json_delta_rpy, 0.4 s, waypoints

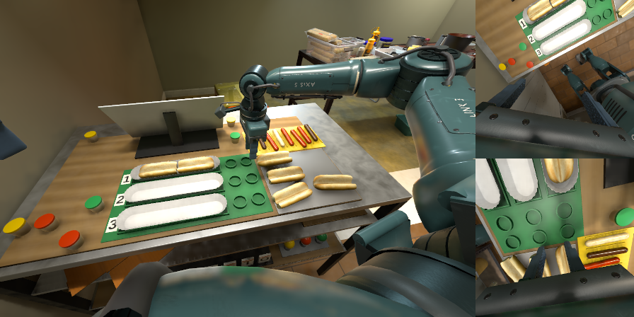R 477 -243 99, -1 0 -100, 98 -20 -1, 37. L 351 140 374, 0 -1 -100, -80 -60 1, 110. Base. Head -24 44. Camera 104 -33 476, 66 -29 -70, -41 -91 0

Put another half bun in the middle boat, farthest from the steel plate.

{"right": {"position": {"x": -2.3, "y": -90.9, "z": -27.9}, "rotation": {"roll": 0.1, "pitch": -0.1, "yaw": -1.8}, "grip": 0.54}, "left": {"position": {"x": 0.0, "y": 0.1, "z": -0.2}}, "base": {"forward": -0.1, "left": -0.2, "turn_left": 0.0}}
